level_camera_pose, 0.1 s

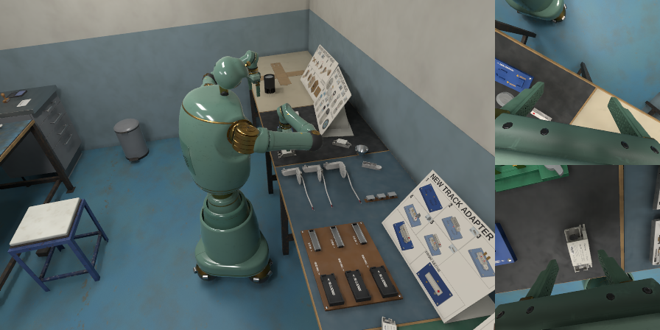R 120 993 1408, 1 100 -1, 15 -1 -99, 68. L -39 841 1809, 0 100 0, -40 0 92, 110. Base. Camera 1055, -6 62 78, 100 10 0
R530748602501600499515499401068 L490710702500600500460500592110 B500500500

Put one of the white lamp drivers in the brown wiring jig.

R530749602501600500515500401068
